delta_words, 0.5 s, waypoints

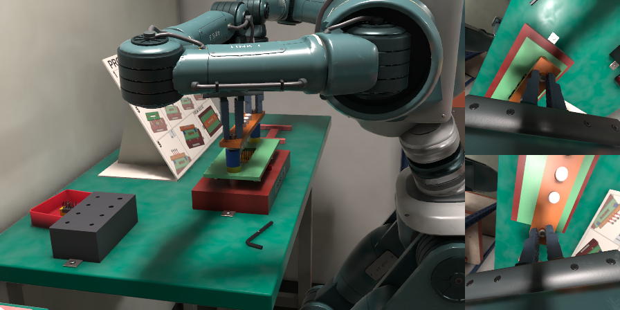R 37 309 1218, 0 100 -1, -97 0 -25, 13. L -10 308 1033, 0 100 -1, -99 0 -15, 13. Base. Camera 456, -1 32 95, 100 3 0

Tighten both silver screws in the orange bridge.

R right 0 cw 3 close 13 L right 0 cw 3 close 13 B500500500
